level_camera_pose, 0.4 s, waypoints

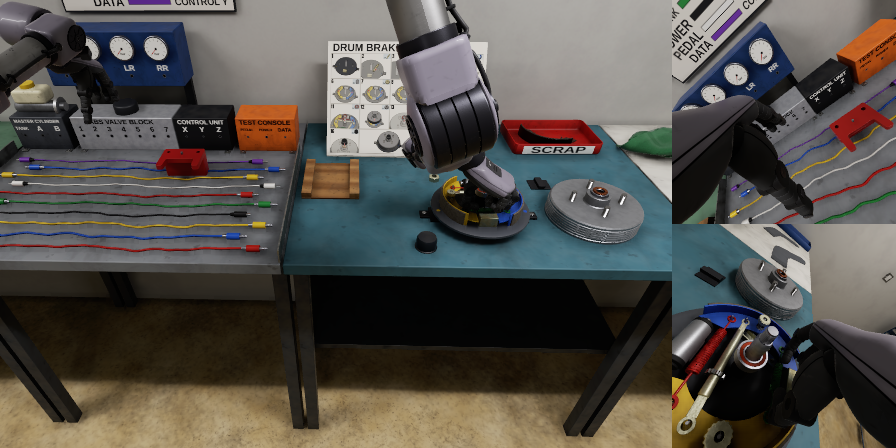R 317 582 764, 1 100 0, 98 -1 -22, 21, tips 15 21 109, 23 70 110, 5 45 63, -12 43 56, -28 40 51. L -526 414 937, 0 100 0, -3 0 -100, 96, tips 15 12 123, 26 -105 124, 5 -106 125, -16 -106 122, -40 -102 103. Base. Camera 635, -1 63 78, 100 1 0
R579646441501600500598499478021t500500500i500500500m500500500r500500500l500500500 L368604484500600500497500400096t500500500i500500500m500500500r500500500l500500500 B500500500

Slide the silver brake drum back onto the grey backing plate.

R579642441501600500598499478029t500494500i500507500m500500506r500499505l501498505 L369604484
